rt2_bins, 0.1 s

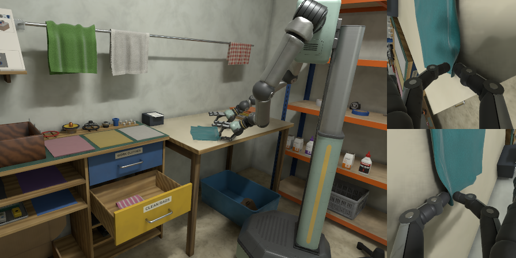R 572 -246 790, 71 34 -62, 57 25 79, 4, tips 0 -12 144, 23 91 138, 0 10 146, -23 95 136. L 462 -12 788, 79 -2 -61, -61 -13 -79, 4, tips 0 12 144, 23 -94 136, 0 -9 146, -23 -93 137. Base. Camera 54 1472 1286, 36 -89 -29, -92 -39 6

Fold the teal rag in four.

0 128 128 129 128 128 128 230 128 131 128 128 130 126 128 125 128 128 128 128 128 128 128 128 128 128 230 128 126 128 128 127 126 128 130 128 128 126 126 128 128 128
